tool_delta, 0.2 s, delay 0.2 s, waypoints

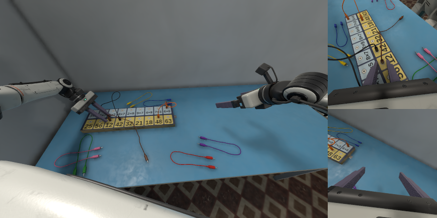R 322 360 381, -8 76 65, 93 -18 32, 128. L -346 532 405, 57 81 -13, -23 0 -97, 30. Base. Head 14 48. Camera 588, 0 74 67, 100 0 0

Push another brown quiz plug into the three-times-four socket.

R500500500 L521510430500500500500 B500500500 E498500
